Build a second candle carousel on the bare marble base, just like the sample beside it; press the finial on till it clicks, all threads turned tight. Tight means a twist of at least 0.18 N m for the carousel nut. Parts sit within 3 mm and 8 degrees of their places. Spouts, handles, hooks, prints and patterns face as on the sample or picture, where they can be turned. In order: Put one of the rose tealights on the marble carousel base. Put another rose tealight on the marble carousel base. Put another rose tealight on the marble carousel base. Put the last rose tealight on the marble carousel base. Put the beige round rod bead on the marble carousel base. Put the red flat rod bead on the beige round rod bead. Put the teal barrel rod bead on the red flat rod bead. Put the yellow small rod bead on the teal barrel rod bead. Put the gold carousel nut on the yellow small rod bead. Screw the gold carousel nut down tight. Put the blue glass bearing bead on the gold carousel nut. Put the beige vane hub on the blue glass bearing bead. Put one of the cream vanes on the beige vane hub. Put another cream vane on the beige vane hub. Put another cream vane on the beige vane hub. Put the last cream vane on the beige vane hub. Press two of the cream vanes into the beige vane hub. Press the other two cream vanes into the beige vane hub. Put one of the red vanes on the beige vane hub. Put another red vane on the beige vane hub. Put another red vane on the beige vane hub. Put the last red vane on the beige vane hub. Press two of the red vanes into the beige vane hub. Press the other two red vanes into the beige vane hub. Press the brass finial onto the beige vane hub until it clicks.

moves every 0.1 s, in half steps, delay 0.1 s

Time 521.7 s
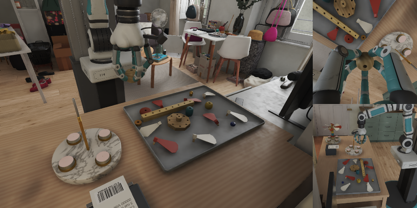C534 R479551369500600500403500477038t500473646i526492646m516522646r484522646l475492646e436462459

R433456430500484500500
R433460428498484502500
R431468428498484502500
R431476428500484500500
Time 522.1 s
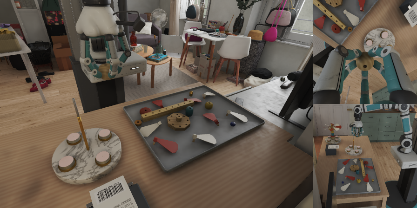C534 R464541353500600500406500465038t500473646i526492646m516522646r484522646l475492646e435464451

R433492430500484500500
R440510437500486502500
R457526456498488502500
R474532475498490500500
